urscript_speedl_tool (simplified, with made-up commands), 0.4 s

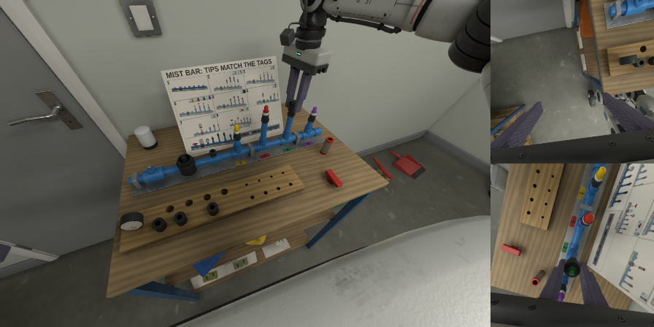R 160 282 503, 0 100 0, -49 0 87, 31. L -444 275 39, 0 100 0, 95 0 31, 128. Base. Head -18 49. Camera 465, 0 75 66, 100 0 0

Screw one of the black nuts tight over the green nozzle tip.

right: speedl(in_tool([-0.001, -0.001, 0.001, -0.01, 0.01, 1.97]), a=5)
right: rq_move(253)
left: speedl(in_tool([0.000, 0.000, 0.000, 0.00, 0.00, 0.00]), a=5)
left: rq_move(0)
set_base([0.000, 0.000, 0.000])
set_head([0.00, 0.00])
